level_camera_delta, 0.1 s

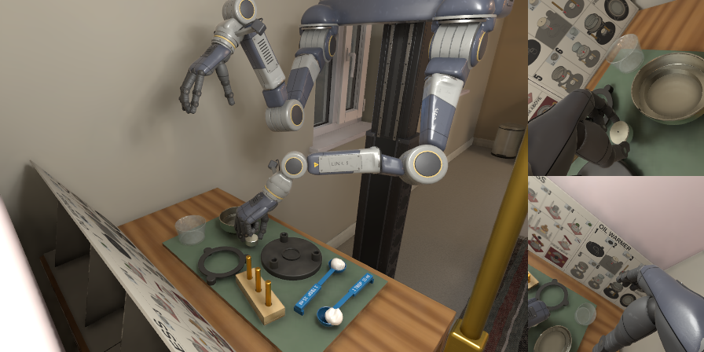R -131 147 767, 0 100 0, -73 0 -68, 96, tips 15 -12 123, 21 106 124, 4 106 125, -13 107 122, -28 104 102. L -45 500 712, -1 100 0, 97 1 24, 19, tips 15 -23 124, 16 -71 125, 6 -43 70, -10 -40 63, -21 -39 56. Base. Camera 1364, -1 41 91, 100 2 0

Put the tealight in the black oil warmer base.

R500500500 L525480487500497500485t501490498i501511498m500500497r500500497l501499499 B500500500
